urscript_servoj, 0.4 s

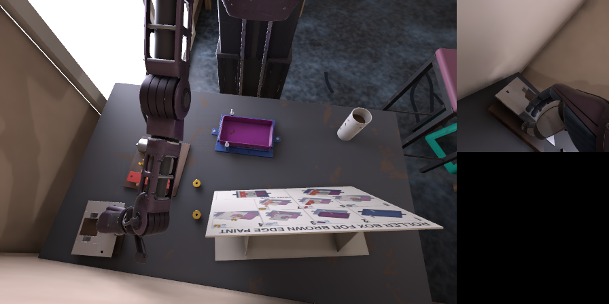R joints 42 0 6 26 -61 -71 105, 551 -317 40, 2 -27 -96, 6 -96 27, 17, tips 12 24 105, 20 53 105, 5 54 106, -8 34 56, -18 33 50. Torso joints 832. Base. Camera 579 5 694, -41 -7 -91, -13 99 -1
servoj([0.7316, 0.0035, 0.1106, 0.4485, -1.0640, -1.2437, 1.8307])
rq_move(202)
set_thumb([0.012, 0.024, 0.105])
set_index([0.020, 0.053, 0.105])
set_middle([0.005, 0.054, 0.106])
set_ring([-0.008, 0.034, 0.056])
set_little([-0.018, 0.033, 0.050])
set_torso([0.832])
set_base([0.000, 0.000, 0.0000])

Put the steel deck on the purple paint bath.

servoj([0.7308, 0.0032, 0.1112, 0.4503, -1.0633, -1.2442, 1.8291])
rq_move(255)
set_thumb([0.012, 0.035, 0.105])
set_index([0.019, 0.045, 0.105])
set_middle([0.005, 0.044, 0.106])
set_little([-0.017, 0.032, 0.050])
